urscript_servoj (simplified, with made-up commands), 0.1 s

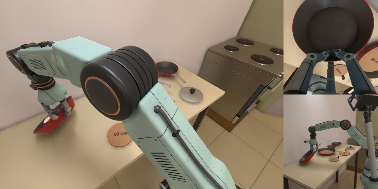R joints -24 29 66 -4 75 113, 528 228 128, 0 1 -100, 3 -100 -1, 0, tips 0 -5 145, 6 2 146, -9 5 145. Torso joints 166. Base. Camera 47 162 571, 59 -42 -69, -58 -81 0
servoj([-0.4150, 0.5013, 1.1457, -0.0757, 1.3131, 1.9674])
rq_move(255)
set_thumb([0.000, -0.005, 0.145])
set_index([0.006, 0.002, 0.146])
set_middle([-0.009, 0.005, 0.145])
set_torso([0.166])
set_base([0.000, 0.000, 0.0000])

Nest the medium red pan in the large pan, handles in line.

servoj([-0.4065, 0.5171, 1.0132, -0.0717, 1.4250, 1.9502])
rq_move(212)
set_thumb([0.000, 0.015, 0.131])
set_index([-0.021, -0.013, 0.122])
set_middle([0.017, -0.010, 0.124])
